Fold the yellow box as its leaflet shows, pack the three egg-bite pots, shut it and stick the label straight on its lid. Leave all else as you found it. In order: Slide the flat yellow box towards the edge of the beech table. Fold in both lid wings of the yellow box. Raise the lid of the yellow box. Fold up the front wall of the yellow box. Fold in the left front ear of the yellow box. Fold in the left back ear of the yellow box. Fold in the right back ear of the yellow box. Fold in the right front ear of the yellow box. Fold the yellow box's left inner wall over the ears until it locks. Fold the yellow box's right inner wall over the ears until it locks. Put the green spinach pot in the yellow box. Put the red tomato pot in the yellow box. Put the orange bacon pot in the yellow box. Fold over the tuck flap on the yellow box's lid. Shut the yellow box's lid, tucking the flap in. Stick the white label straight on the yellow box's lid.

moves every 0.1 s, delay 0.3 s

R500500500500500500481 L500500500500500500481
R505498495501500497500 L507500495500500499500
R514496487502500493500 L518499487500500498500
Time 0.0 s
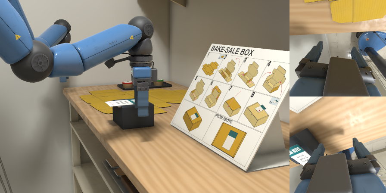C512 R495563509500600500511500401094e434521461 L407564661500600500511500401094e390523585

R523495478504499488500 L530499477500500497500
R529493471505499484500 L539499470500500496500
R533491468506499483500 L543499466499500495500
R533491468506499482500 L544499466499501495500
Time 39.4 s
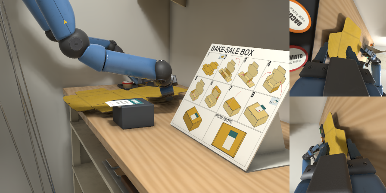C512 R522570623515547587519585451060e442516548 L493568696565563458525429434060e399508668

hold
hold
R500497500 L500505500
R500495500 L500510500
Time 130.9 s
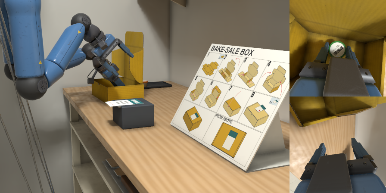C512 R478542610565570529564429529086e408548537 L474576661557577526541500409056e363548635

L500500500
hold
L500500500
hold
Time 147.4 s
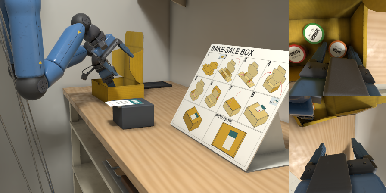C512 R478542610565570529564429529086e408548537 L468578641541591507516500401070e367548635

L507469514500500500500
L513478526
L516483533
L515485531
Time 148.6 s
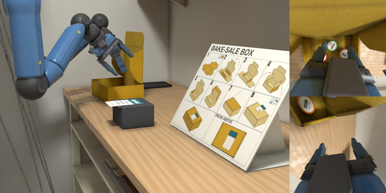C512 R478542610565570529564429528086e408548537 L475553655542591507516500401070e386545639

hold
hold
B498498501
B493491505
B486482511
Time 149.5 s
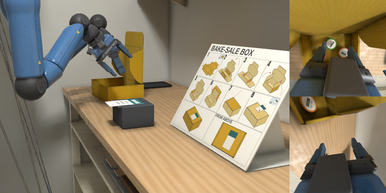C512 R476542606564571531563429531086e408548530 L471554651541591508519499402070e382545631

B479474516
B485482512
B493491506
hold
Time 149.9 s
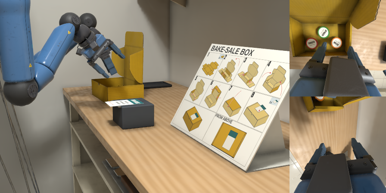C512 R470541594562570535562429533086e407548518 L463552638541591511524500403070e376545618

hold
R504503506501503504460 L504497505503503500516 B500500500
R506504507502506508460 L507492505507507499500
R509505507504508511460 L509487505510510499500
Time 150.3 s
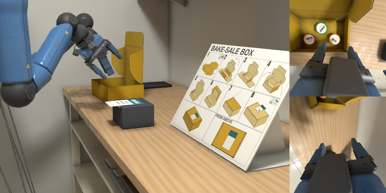C512 R469541591562570535561429534086e406548512 L461553636541591511526500403070e374545611

R511507509505509514500 L511484506513511499500
R512508512505510515460 L512483508514512499500
R512508514504511515460 L512483508514512499500
R511509514504511516460 L512482508514512499500
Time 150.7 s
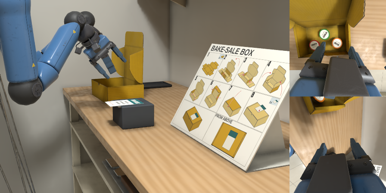C512 R472544595555576533573436525072e409547518 L464549638544588517515511402084e376544612

R511508513505510515460 L512481507514511499500
R511507511505510515461 L512480506514511499500
R511507511505511515500 L512480506514512500500
R512508512505511515500 L511481506513512500500
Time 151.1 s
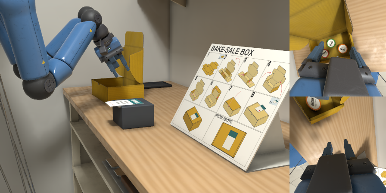C512 R477548601541586531589454508032e417546528 L470541642549583527497532405086e380543612

R512508512504510515500 L511481506513512500500
R512508513504510515500 L511481506514511500500
R512508513505511515500 L511481506514511499500
R511507512505511515500 L511480505514511499500
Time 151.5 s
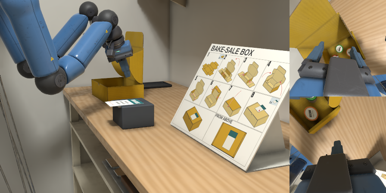C512 R483551606526591532597476490000e424543535 L475533644555577534481551416086e384541612

R511507512505510515500 L510480505515511499500
R512508512505510515500 L510481505515511499500
R512508512505510515500 L510482506514511500500
R511507513505511514500 L512484508513512501500
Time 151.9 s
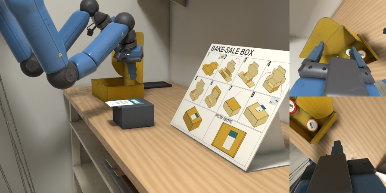C512 R488555611510593536596500473000e432539539 L480524647562568539468567433086e387540612

R511508512505511514500 L514488510512513503500
R511508512505510515500 L515494513509514505500
R512507512505510515500 L517501514506514507500
R512508513504511515500 L515504512504511507500
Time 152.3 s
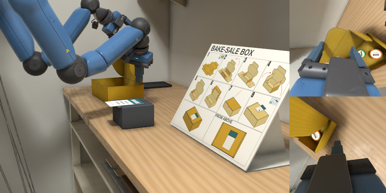C512 R493558617496590542588523459000e440536542 L485517650569560541458579456086e390539613

R512508513504511515500 L510505509502508505500
R512507512505510514500 L505503505501505503500
R511507511505510514500
R511508512505511515500
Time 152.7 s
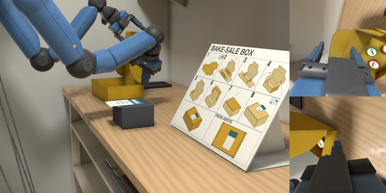C512 R499563623481584551570548447000e448530545 L492518656570564533442577473086e396535619

R512507512505511515500
R512507512505511515500
R511508512505510514500
R509507509504508511500
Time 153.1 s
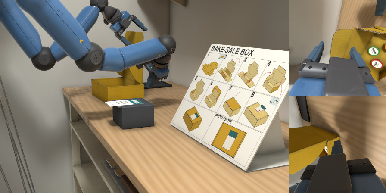C512 R504566628473575560551564443000e454527546 L493518656570564532441576474086e396534619

R506504507502506508500
R503501503501503504500
hold
hold
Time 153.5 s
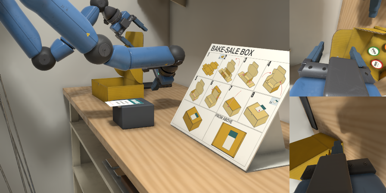C512 R508569632468565569529576442000e460521548 L493518656570564532441576474086e396535619

hold
hold
hold
hold
L499499499
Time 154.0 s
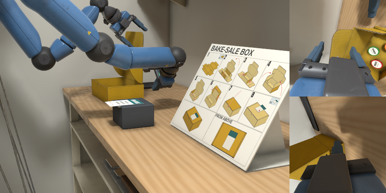C512 R509569633468564570527577442000e462519548 L493518656570564532441576474086e396535619

hold
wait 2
R496503505500501500500 L504505499
R491507510 L509509497499500500500
R486510513 L511511497
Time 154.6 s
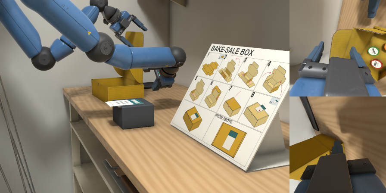C512 R509569633468564570527577442000e462519548 L493518656570564532441576474086e396535619

R484511515 L510510497500500499484
R483512517 L503508497502500495500
R483511517 L496505496503500492470
R487508514 L492504496504500490500
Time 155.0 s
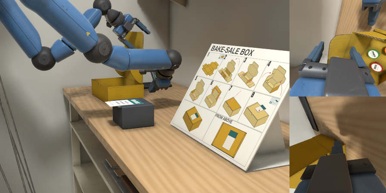C512 R505573637469564570526577441000e460520550 L496522655570565531441576473086e397535619

R491505510 L492504497506500489466
R495503505 L493510497506500488500
L496516498506500487482
L498513500506500485500
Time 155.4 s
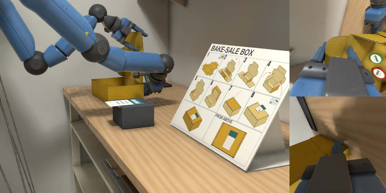C512 R498577644469564570526577442000e457520554 L495522653578553535452585478060e390539616

L498510500507500485493
R501499501 L497507500507500484500
L497505499507500484493
L497505500507499484500
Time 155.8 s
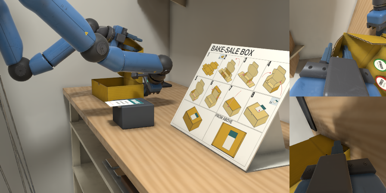C512 R497578645468564570526577441000e457520554 L493526652586532539471595486030e376544611

L499505500507499484494
L499505500506500486500
L499504501506500488500
L499504500505500491506
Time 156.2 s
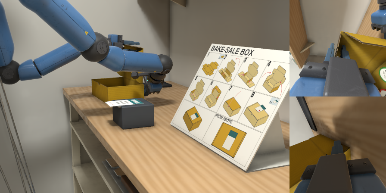C512 R498577645469564570526577442000e457519554 L491527652591507541494600497018e365547608

L493501497501500499500
L485498493497500506500
L481494491496500508500
L478492490495500510506
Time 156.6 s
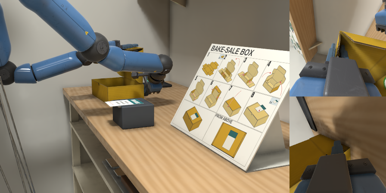C512 R498577645469564570526577441000e457519554 L490528651591489541510599504018e361547607

L473489487494500513500
L474486487493500515506
L482481492493500516500
L491477496493500516509
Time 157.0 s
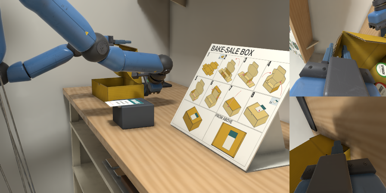C512 R498578645468564570526577441000e457520554 L481525647591505541495600497030e355548606

L497475499492500515500
L503474501492500515513
L508473504493500516500
L516476508493500516511
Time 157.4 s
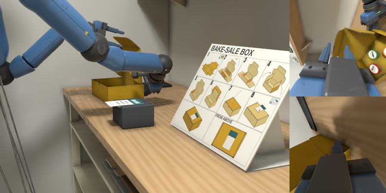C512 R498577645469564570526577442000e457519554 L474516644587531539472595487045e359547607

L526484512492499516500
L529491514493499515506
L524495512495500511500
L515497508497500507500
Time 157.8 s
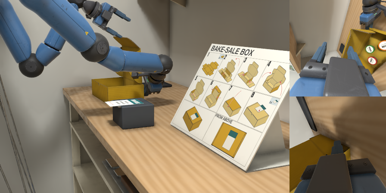C512 R498577645469564570526577441000e457520554 L479506646577554534451584477069e386541613

L506498503
hold
hold
hold
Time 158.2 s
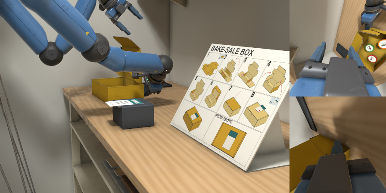C512 R498578645468564570526577441000e457520554 L489504651568567530439574472075e404530620

L505508503499500501500
L509516506499500502500
L505521504498500504500
L497523500497500506500
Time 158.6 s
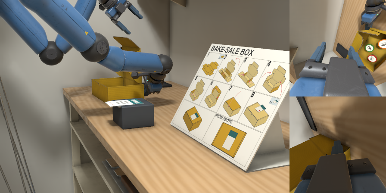C512 R498577645469564570526577442000e457519554 L489504650568567530439574472075e404529620

L488521495497500506500
L481517491498500505500
L476515488498500504500
L474516488498500503500
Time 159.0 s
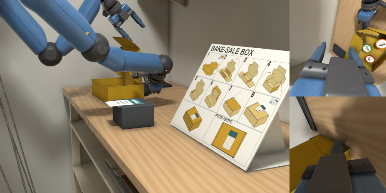C512 R498578645469564570526577441000e457520554 L490514652563573528434569469075e403530620

R500500500 L474519487498500503500
L475522487499500504500
L476526488498500504500
L478530489497500504500
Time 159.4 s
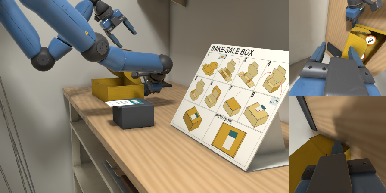C512 R498577645469564570526577442000e457519554 L479520647558577526430564468075e396535618

L483534491497500506500
L488537493496500509500
L494538496495500511500
L499538499494500511500
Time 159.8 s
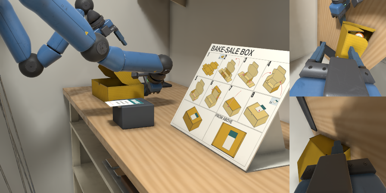C512 R497577645469564570526577442000e457520554 L469532642553581524426558466075e385541614

L502535500495500509500
L502531501496500508500
L501528500496500509500
L500525499495500510500
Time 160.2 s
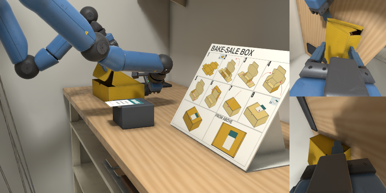C512 R498577645469564570526577442000e457519554 L465547641539591517418542462076e382542613

L500520499496500508500
L501513500498499505500
L502506500
hold
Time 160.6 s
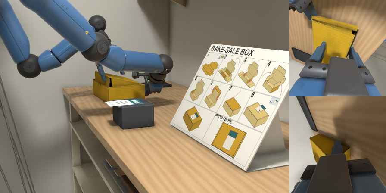C512 R498577645469564570526577442000e457519554 L464560640522597510411524460076e384541615

hold
L499502498501500497518
L495506496501501495500
L495511496
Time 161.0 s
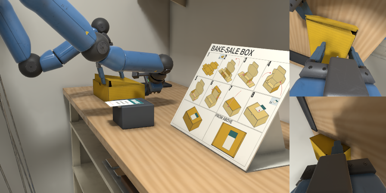C512 R498577645469564570526577442000e457519554 L464561640519598509411522460076e385541615

L496514498
L498520498
L499524499
L501525500
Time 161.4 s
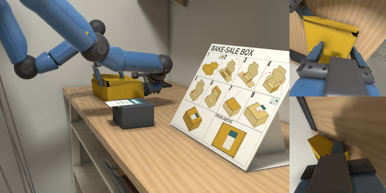C512 R497577645469564570526577442000e457519554 L462563639524597510412526461093e381542613

hold
hold
hold
hold
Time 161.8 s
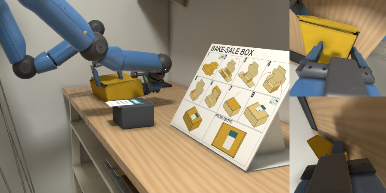C512 R497577645469564570527577442000e457519554 L461563639522597509411524461092e380542613

hold
R504503503 L504518501
R507503504 L504515501
R509501504 L504512501
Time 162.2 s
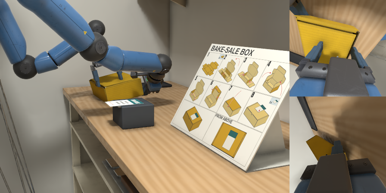C512 R497577645469564570527577442000e457519554 L461563638521597509411523460092e381542614

R508501503 L505509501
L507508502
L508508503
L509508503
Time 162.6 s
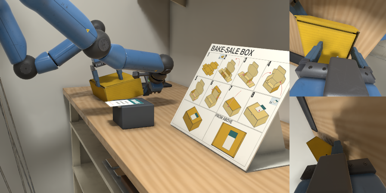C512 R499577646469564570526577442000e459516556 L461563638521597509411523461094e381543613

L509508503
L508507503
L507506503
L505503502
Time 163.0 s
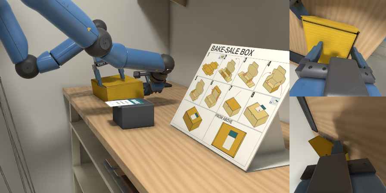C512 R500577646469564570526577442000e460516556 L463563639522597509411524461093e382542614

L503500501
L501496500
L499493499
L495493497
